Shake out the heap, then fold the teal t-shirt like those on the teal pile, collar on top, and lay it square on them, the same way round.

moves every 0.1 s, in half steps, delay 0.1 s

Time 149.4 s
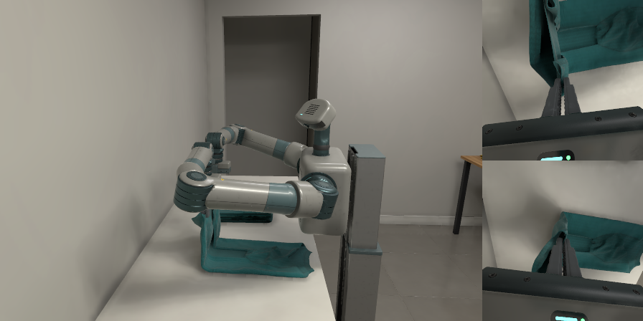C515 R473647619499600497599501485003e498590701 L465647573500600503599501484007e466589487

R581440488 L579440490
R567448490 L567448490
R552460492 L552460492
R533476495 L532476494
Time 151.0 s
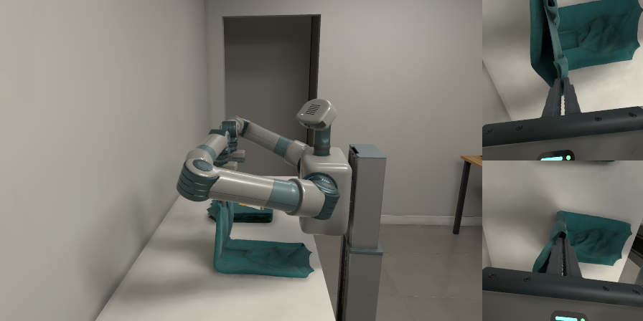C515 R488636616500600497599500485003e502580701 L480636571501600503599500484007e470580486

R489498502 L489498502 B495500500
R487498501 L487498501 B494500500
R485500503 L485500503 B492500500
R485498503 L485498503 B492500500
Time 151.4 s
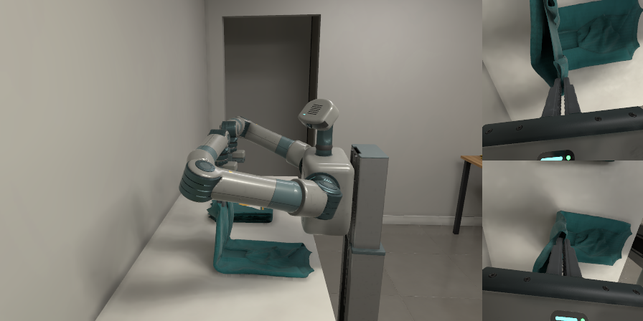C515 R488636616500600497599500485003e503580701 L480636571501600503599500484007e471580486

R483498504 L483498504 B491500500
R479498504 L479498504e498502504 B491500500
R476500504 L477498505e498502504 B489500500
R476498504 L474498505e499498503 B489500500
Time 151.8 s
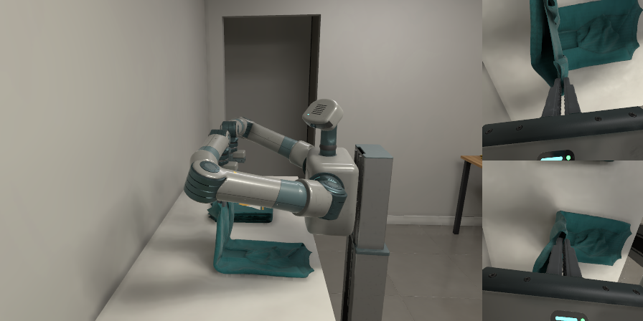C515 R488636617500600497599500485003e507581700 L480636571501600503599500484007e474581485

R474498505 L474498505e497504507 B488500500
R473496506 L473498503 B488500500
R470498505 L470498505 B487500500
R468498506 L468498506 B486500500
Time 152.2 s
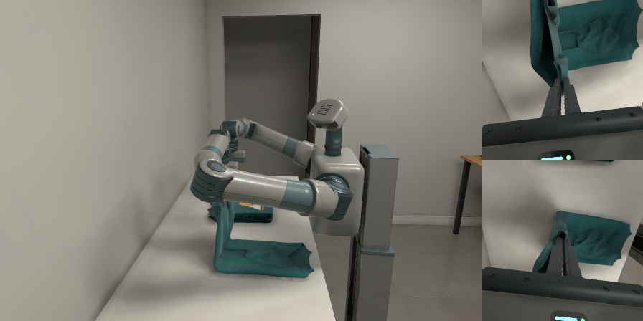C515 R489636617500600497599500485003e511582699 L480636571501600503599500484007e479581485

R467498505 L467498507 B485500500
R466498506 L466498506 B485500500
R466498506 L466498506 B485500500
R464498507 L464498507 B484500500
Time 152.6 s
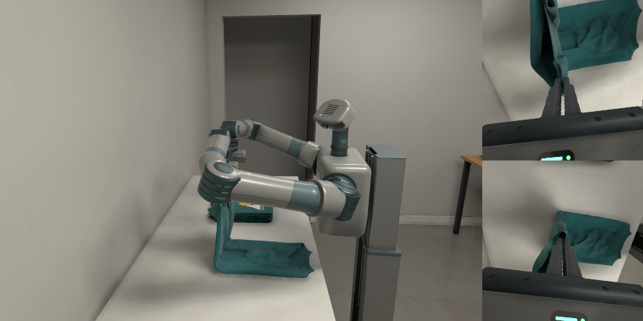C515 R489636616500600497599500485003e516583697 L481636571501600503599500484007e484582486

R462498508 L461498506 B483500500
R462498508e495500492 L462498508 B483500500
R461498506 L461498506 B483500500
R459498507 L459498507 B482500500
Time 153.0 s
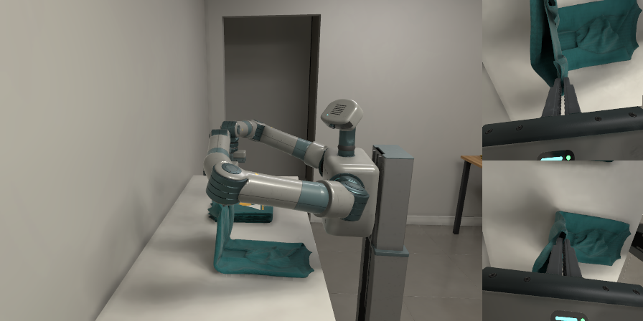C515 R489636617500600497599499485003e521584695 L481636571501600503599500484007e490583486

R458498505 L459498507 B482500500
R459498507 L459498507 B482500500
R459498507 L459498507 B482500500
R458498508 L457498507 B482500500
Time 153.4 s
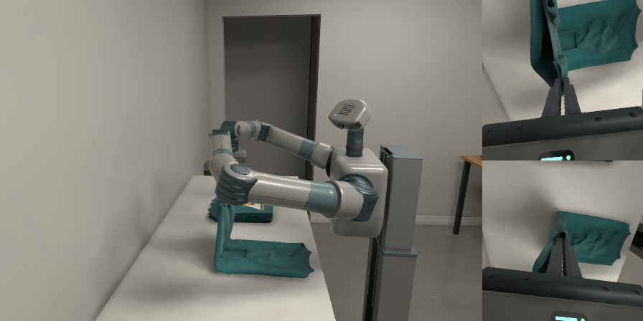C515 R489636617500600497599499485003e528584693 L481636571501600503599499484007e496584487

R458498508 L457498507 B482500500
R457498507 L457498507e494500520 B482500500
R457498507 L457498507 B481500500
R457498507 L458498508 B481500500
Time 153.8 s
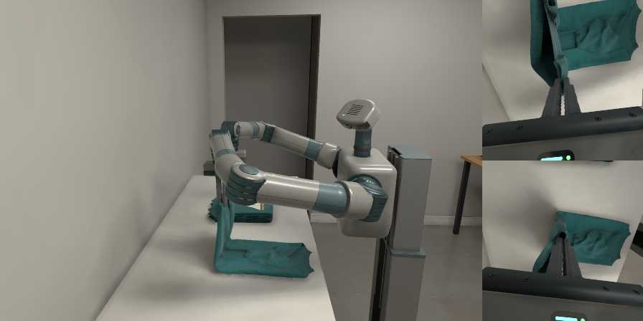C515 R489636617500600497599499485003e533585689 L481636571501600503599499484007e502585489

R458498508 L458498508 B481500500
R458498508 L458498508 B482500500
R458500508 L458498508 B482500500
R459498507 L458498508 B483500500
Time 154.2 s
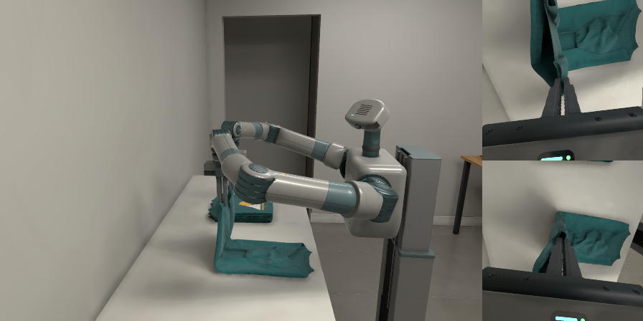C515 R490636617500600497599499485003e539586686 L481636571501600503599500484007e509585491

R459498507501502502500 L459498507 B483500500
R461496506 L461498506 B483500500
R461498506 L461498506 B483500500
R463498505 L464498507 B483500500
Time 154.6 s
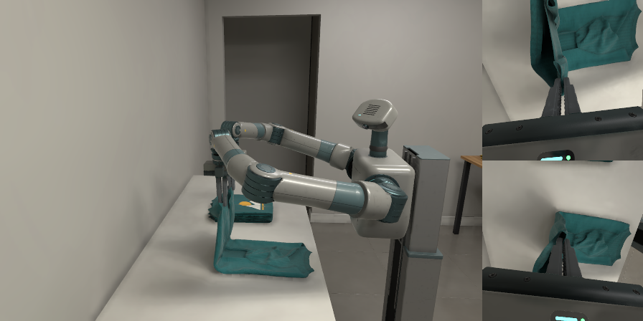C515 R489636617500600498599500484003e544586682 L481636571501600503599499484007e515585494

R464498507 L464498507 B484500500
R465498508 L464498507 B485500500
R467498507 L466498506 B485500500
R466498506 L466498506e495498532 B486501500
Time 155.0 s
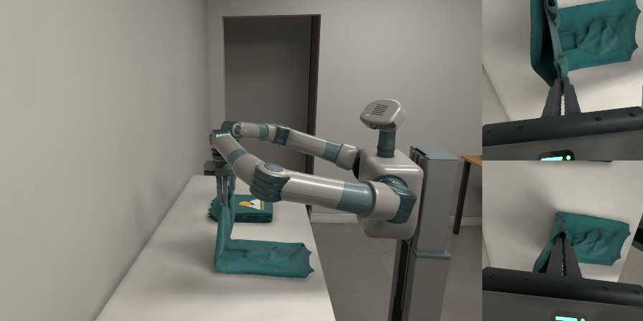C515 R490636617500600498599500484003e549586677 L481636571501600503599499484007e521586496

R468498506 L470498505e497496528 B486500500
R470496505 L470496505 B487500500
R472498504 L472498504 B487500501
R474498505 L473496506 B488500500
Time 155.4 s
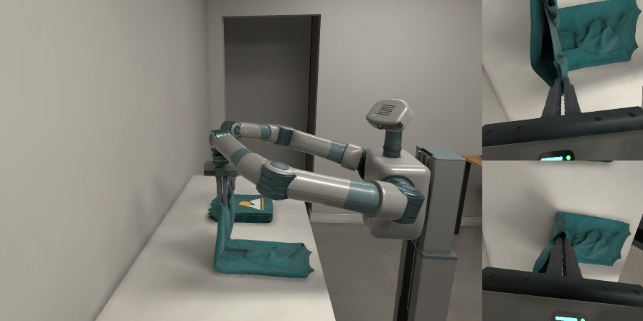C515 R490636617500600498599500484003e554586672 L481636571501600503599500484007e527585500

R476498504 L473498503 B489500500
R477498505 L477498505 B490500500
R479498504 L480498506 B491500500
R481498503 L481498503 B492500500
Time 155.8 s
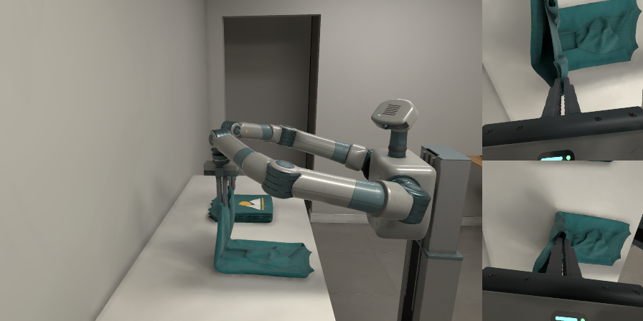C515 R490636617500600498599500484003e557586668 L481636571501600503599500484007e531585503

R483498504 L483498504 B492500500
R485498503 L485498503 B493500500
R487498501 L489498502 B494500500
R489498502 L489498502 B495500500
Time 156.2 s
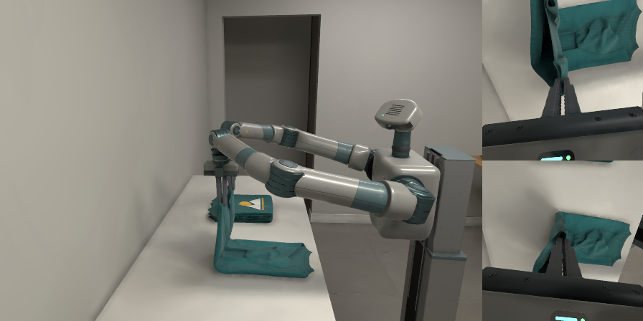C515 R489636617500600498599500484003e559586666 L481636571501600503599500484007e533586505

R491500501 L491500501 B496500500
R494498502 L493498500 B496500500
L496498500
R498498501
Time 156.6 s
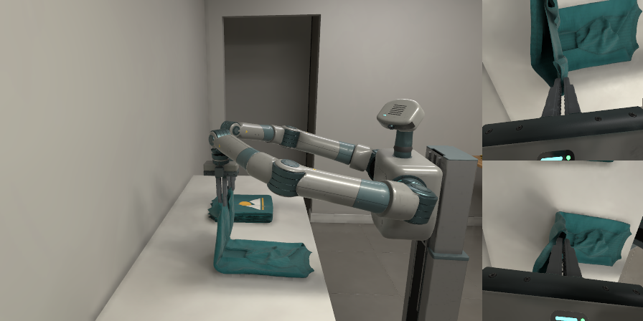C515 R489636617500600498599500484003e560586664 L481636571501600503599500484007e535586506

hold
hold
hold
hold
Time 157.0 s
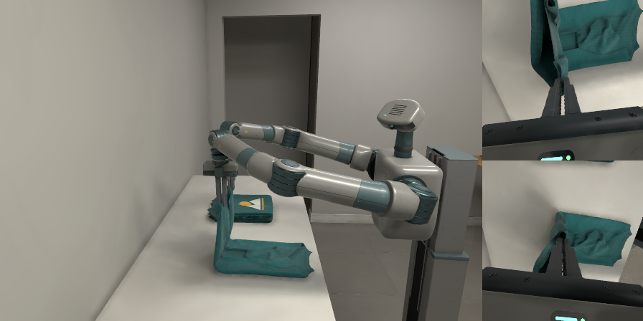C515 R489636617500600498599500484003e560586664 L480636572501600503599500484007e535586507

R504496500 L504496500
hold
hold
hold
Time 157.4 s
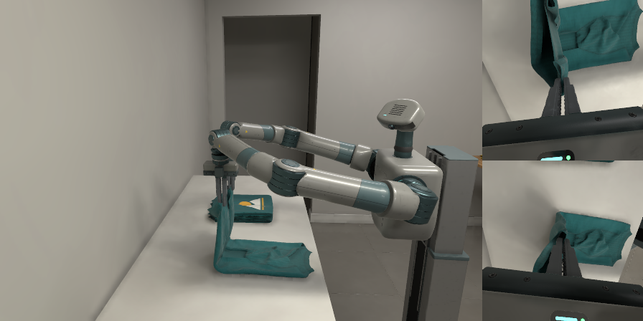C515 R489636617500600498599500484003e560586664 L480636572501600503599500484007e535586507

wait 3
R518500498 L518500495
R534502494 L533504493
R554508491 L555508489
R569512489 L568514487
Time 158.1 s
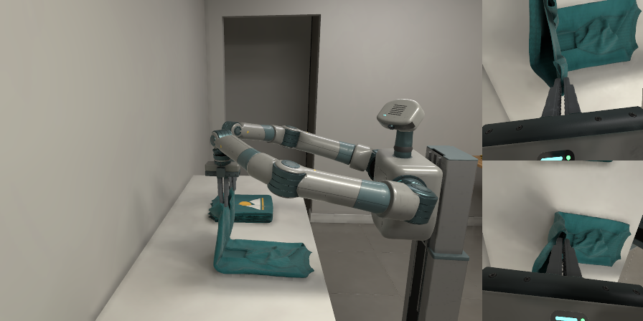C515 R491637617499600498599500484003e561587665 L483637571500600503599500485007e535586505

R576518489 L577518486
R578522488 L578524488500500500500
R574528490498498501500 L575530487e505514452
R572534489 L572534489501500502500
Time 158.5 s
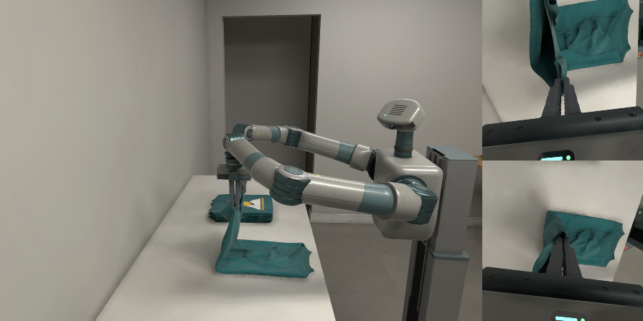C515 R503640615499600498599501484003e564588674 L495640569500600503599501484007e536588495

R569540489499500503500 L569540489
R567546490 L567546490499500503500
R565552489499500503500 L567552490499500503500
R566556491 L565556489499500503500
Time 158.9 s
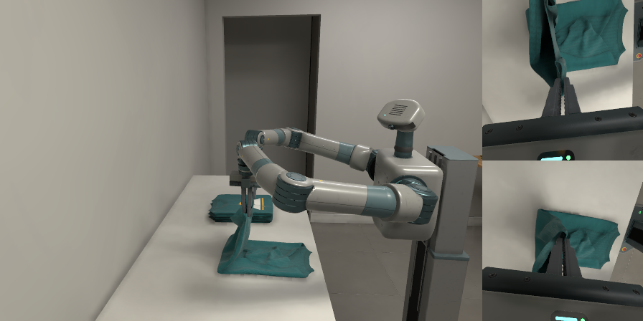C515 R514647613497600498599503484003e567591681 L506647567498600503599503485007e537590487

R563558490499500503500 L563558490501500502500
R563558490 L563558490502500503500
R563558490500500504500 L563556490
R563556490 L563556490500500504500
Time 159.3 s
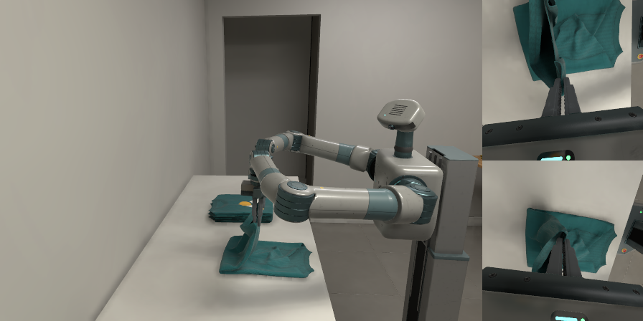C515 R524656612495600498599504484003e569597686 L516656566496600503599505485007e537595482

R563556490500500504500 L561554491e502522482
R561556491500500504500 L561556491500500504500e502524482
R561554491500500504500 L560556490
R560556490500500504500 L560556490500500504500
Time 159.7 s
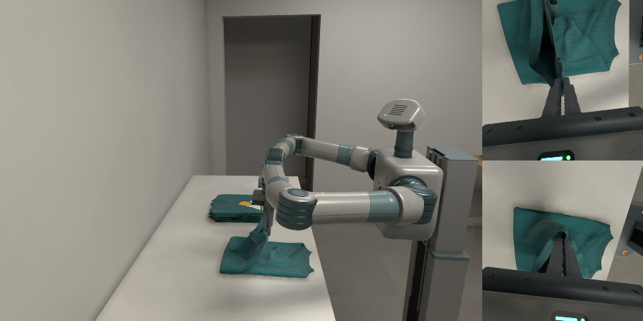C515 R535667610492600498598508484003e571603690 L526667564493600504599508485007e538600477

R560556490500500504500 L560558490500500504500
R558558491500500504500e502528503 L560558490500500504500
R558558491500500504500 L558558491500500504500
R557558492500500504500 L558558491500500504500
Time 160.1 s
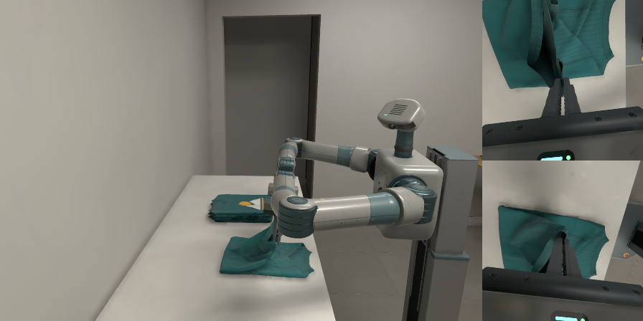C515 R543675609490599499598510484003e571606691 L534675563490599504598510485007e538605476

R557558492500500504500 L557558492500500504500
R557560492500500504500 L557560492502500503500
R557560492502500506500 L555560493500500504500
R557562492502500506500 L554562491502500506500
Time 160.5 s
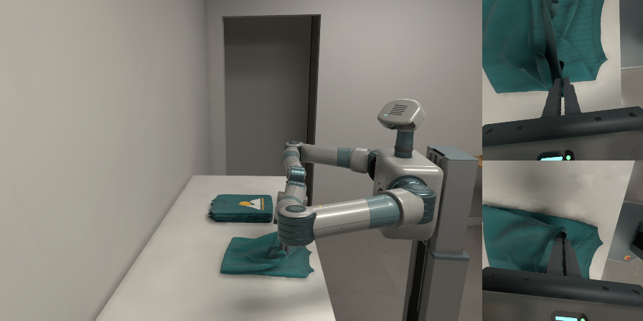C515 R552685607487599499598513484003e572612692 L543685561488599504598513485007e538611475

R554562491502500506500 L552560492
R552560492500500504500 L552560492502500506500
R545550492500500504500 L544550495
R534538494 L536540496
